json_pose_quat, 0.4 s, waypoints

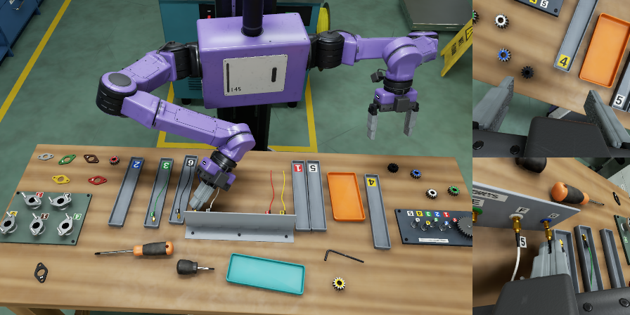R 513 -215 41, 55 -62 -55, -11 -71 69, 3. L 419 330 154, 37 0 -93, 0 -100 0, 94. Base. Camera 1093 -172 950, -62 7 -78, 12 99 0
{"right": {"position": [0.513, -0.215, 0.041], "rotation": [0.374, 0.879, 0.058, 0.289], "gripper": 0.003}, "left": {"position": [0.419, 0.330, 0.154], "rotation": [0.000, -0.982, 0.000, -0.190], "gripper": 0.094}, "base": [0.000, 0.000, 0.000]}

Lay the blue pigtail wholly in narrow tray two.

{"right": {"position": [0.503, -0.224, 0.113], "rotation": [0.275, 0.930, -0.006, 0.244], "gripper": 0.000}}
